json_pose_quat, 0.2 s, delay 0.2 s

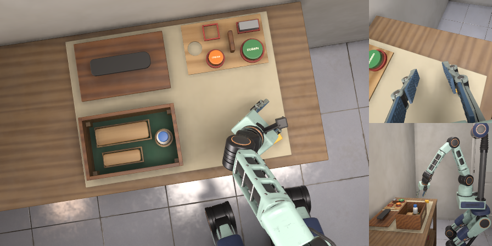R 460 -37 85, 30 -50 -81, -86 -50 -1, 54. Base. Camera 389 236 1406, 7 -3 -100, -22 -98 1
{"arm": {"position": [0.460, -0.037, 0.085], "rotation": [0.150, 0.824, -0.476, 0.267], "gripper": 0.054}, "base": [0.000, 0.000, 0.000]}

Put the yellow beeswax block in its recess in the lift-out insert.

{"arm": {"position": [0.403, -0.035, 0.072], "rotation": [0.206, 0.763, -0.540, 0.291]}}
